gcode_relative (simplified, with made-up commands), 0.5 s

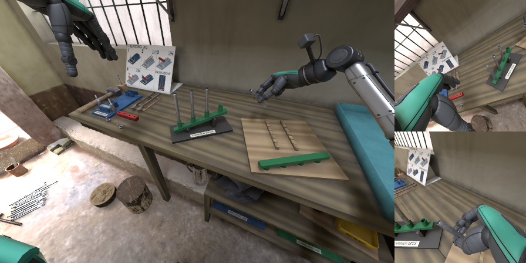R 663 -106 1005, -14 58 -80, 98 19 -3, 7, tips 15 35 124, 24 57 126, 6 58 125, -10 43 56, -22 42 51. L 439 311 1181, 0 0 -100, -100 0 0, 96, tips 15 12 123, 21 -106 124, 4 -106 125, -13 -107 122, -28 -104 102. Base. Camera 164 19 1259, 73 18 -66, 20 -98 -4

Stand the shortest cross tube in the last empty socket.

T1 G91 G1 X1.2 Y57.0 Z26.2 A19.7 B3.4 C2.4 S0.0
